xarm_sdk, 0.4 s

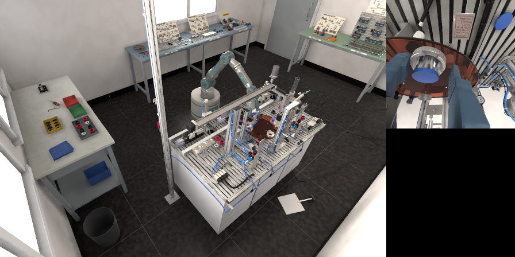R 672 93 932, 50 5 -87, 21 96 17, 76. Base. Camera 1568 -1380 2240, -58 45 -68, 61 79 0
arm.set_servo_cartesian([672.1, 93.1, 931.6, 168.9, 28.0, 162.5])
arm.set_gripper_position(716)
base.move(0.0, 0.0, 0.0)

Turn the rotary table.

arm.set_servo_cartesian([711.8, 145.1, 931.9, 168.2, 33.1, 155.4])
arm.set_gripper_position(689)
base.move(0.2, -0.2, 0.0)
